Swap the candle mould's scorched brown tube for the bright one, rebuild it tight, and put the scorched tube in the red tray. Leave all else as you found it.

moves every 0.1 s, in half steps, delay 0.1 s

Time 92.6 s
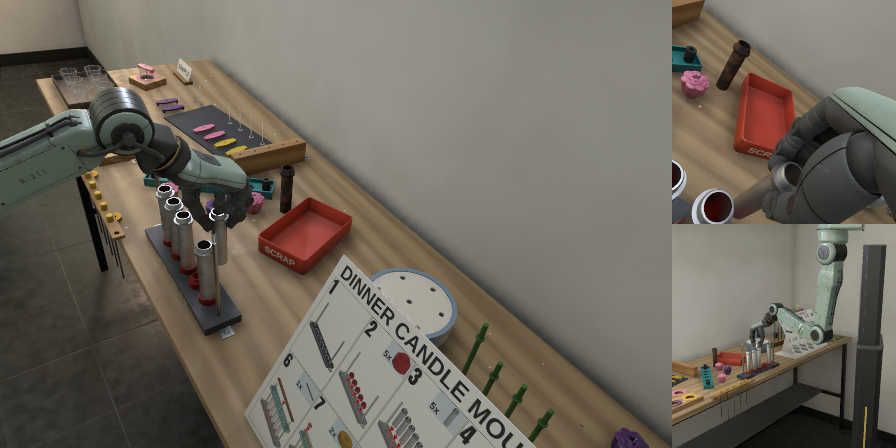C538 R459633415503600502583496556018t520537648i531574649m509574650r487552567e360598356

R461506473
R472504480
hold
R498502501
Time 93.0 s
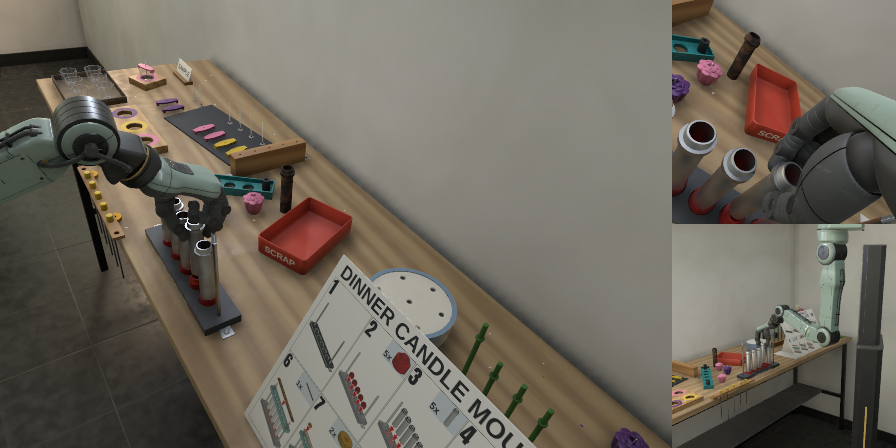C538 R451634409504600502583496556018t520537648i531574649m509574650r487552567e351599351

hold
R500500500
R499500498
R499506496499498496500
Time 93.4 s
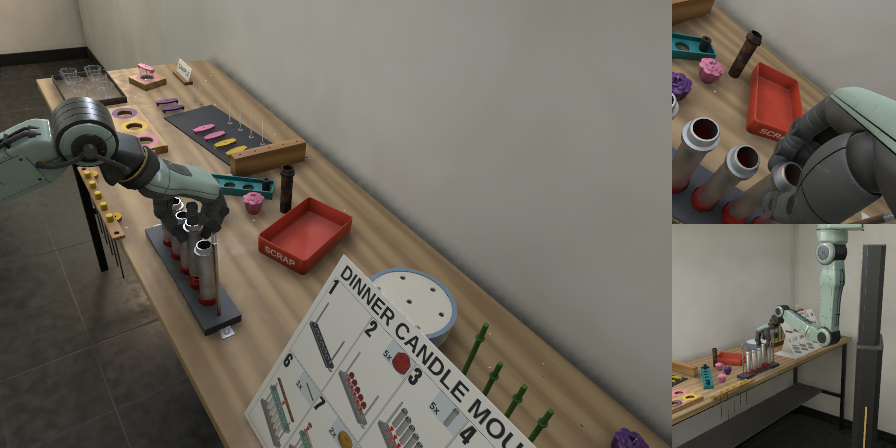C538 R451634409503600502583496556018t520537648i531574649m509574650r487552567e351599351

R499512498
R498512501499500498500
R498512501
R500512500
